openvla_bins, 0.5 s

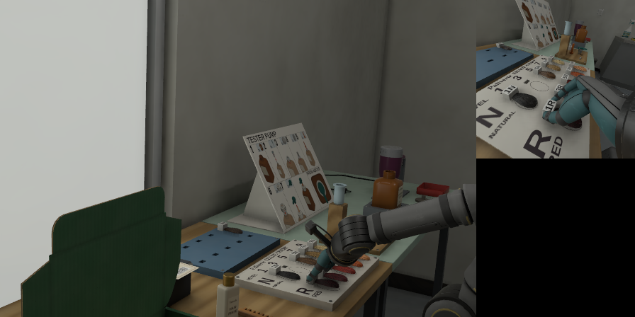R 168 256 1344, -55 71 44, 49 -15 86, 12, tips 12 21 105, 13 54 105, 6 38 52. Base. Camera 521, 5 -98 -19

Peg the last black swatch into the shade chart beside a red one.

128 128 128 128 128 128 0 127 120 130 126 135 130 128 128 128 128 128 128
